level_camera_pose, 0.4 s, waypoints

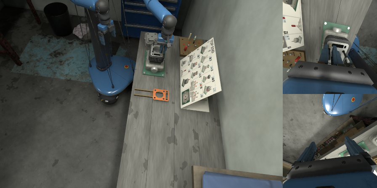R -154 853 930, 8 99 -6, 59 0 80, 94. L 209 858 853, 0 100 0, -99 0 10, 15. Base. Camera 1046, 7 86 51, 100 -8 0
R462713483508599494559500580094 L552715463500600500401500510015 B500500500

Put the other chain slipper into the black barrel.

L559703472498600501405498532018
